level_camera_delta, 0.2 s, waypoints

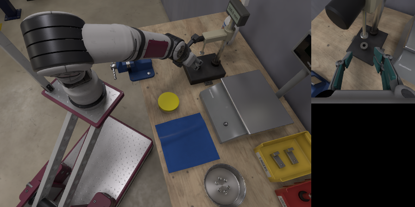R 154 623 539, 44 78 44, 68 3 -73, 58. Camera 1661, -1 89 46, 100 1 0

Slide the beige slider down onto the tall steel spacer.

R488476503493515507500
